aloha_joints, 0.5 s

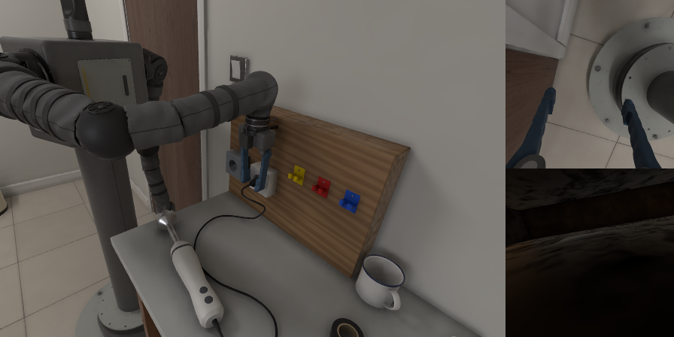R joints 83 10 -77 75 -142 123 137, 580 7 977, 0 1 -100, 90 -44 -1, 43. L joints -17 5 -11 36 0 -13 0, 63 254 284, 12 0 -99, -32 -95 -4, 124. Camera 783 -581 1338, -29 84 -46, 93 36 7
[-0.300, 0.080, -0.200, 0.620, 0.000, -0.220, 0.000, 1.00, 1.443, 0.176, -1.339, 1.309, -2.486, 2.145, 2.392, 0.34]

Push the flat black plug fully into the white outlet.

[-0.300, 0.080, -0.200, 0.620, 0.000, -0.220, 0.000, 1.00, 1.417, 0.255, -1.322, 1.423, -2.491, 2.140, 2.433, 0.25]
